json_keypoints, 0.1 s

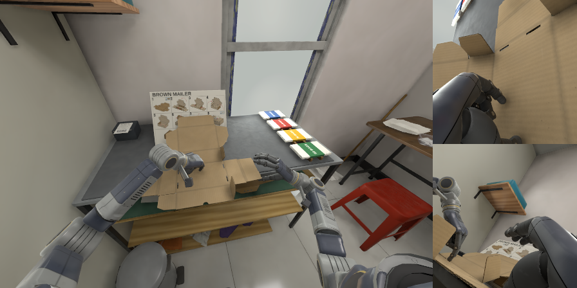R 521 -242 874, 39 87 -31, 13 28 95, 96, tips 15 -12 123, 21 104 125, 4 106 126, -12 107 122, -28 103 103. L 561 45 844, 24 16 -96, -56 83 0, 33, tips 15 -16 124, 15 -84 125, 6 -44 74, -10 -40 66, -21 -39 60. Base. Camera 116 -11 1354, 78 -9 -62, -11 -99 0
{"right": {"points": [474.5, -345.8, 910.5, 513.8, -257.8, 818.5, 528.4, -225.3, 928.9], "thumb": [14.9, -12.4, 122.9], "index": [20.9, 104.1, 124.8], "middle": [3.8, 105.8, 125.6], "ring": [-12.4, 106.5, 121.9], "little": [-27.7, 102.8, 103.1]}, "left": {"points": [532.7, 26.1, 958.6, 546.5, 67.0, 843.6, 576.1, 23.2, 843.7], "thumb": [15.2, -16.0, 124.0], "index": [15.3, -84.1, 125.4], "middle": [5.9, -43.6, 74.2], "ring": [-9.7, -40.3, 66.3], "little": [-21.3, -38.9, 59.9]}, "base": [0.0, 0.0, 0.000]}

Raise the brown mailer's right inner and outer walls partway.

{"right": {"points": [481.0, -332.0, 952.0, 520.3, -244.3, 859.7, 535.2, -211.5, 970.0], "thumb": [15.9, -13.0, 122.8], "index": [20.9, 105.3, 124.4], "middle": [3.9, 105.2, 125.2], "ring": [-12.4, 106.7, 121.8], "little": [-28.5, 104.7, 102.2]}, "left": {"points": [533.5, 27.7, 947.3, 544.9, 70.4, 832.0, 577.1, 22.5, 831.9], "thumb": [18.2, -11.0, 125.0], "index": [16.3, -85.1, 125.4], "middle": [6.0, -43.8, 74.7], "ring": [-9.7, -40.3, 66.6], "little": [-20.9, -39.6, 59.9]}, "base": [-0.1, 0.1, 0.000]}
